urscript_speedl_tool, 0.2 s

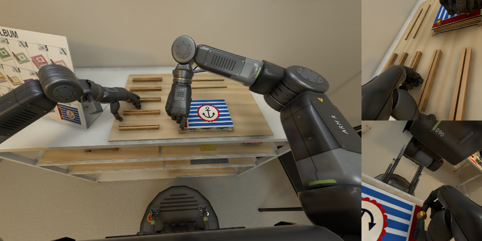R 12 370 255, 0 100 0, -16 0 -99, 5, tips 18 32 106, 18 60 108, 7 45 62, -10 42 56, -22 42 51. L -207 387 309, 0 100 0, -67 1 -74, 68, tips 16 -5 124, 21 -88 125, 5 -89 125, -13 -89 122, -27 -92 108. Base. Head -3 47. Camera 1270, 1 82 57, 100 -1 0

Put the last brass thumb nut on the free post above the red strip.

speedl(in_tool([-0.001, -0.001, 0.020, 0.00, 0.00, 0.00]), a=5) # right
rq_move(255) # right
set_thumb([0.000, 0.000, 0.000]) # right
set_index([0.000, 0.000, 0.000]) # right
set_middle([0.000, 0.000, 0.000]) # right
set_ring([0.000, 0.000, 0.000]) # right
set_little([0.000, 0.000, 0.000]) # right
speedl(in_tool([0.000, 0.000, 0.000, 0.00, 0.00, 0.00]), a=5) # left
rq_move(72) # left
set_thumb([0.000, 0.000, 0.000]) # left
set_index([0.000, 0.000, 0.000]) # left
set_middle([0.000, 0.000, 0.000]) # left
set_ring([0.000, 0.000, 0.000]) # left
set_little([0.000, 0.000, 0.000]) # left
set_base([0.000, 0.000, 0.00])
set_head([0.00, 0.00])
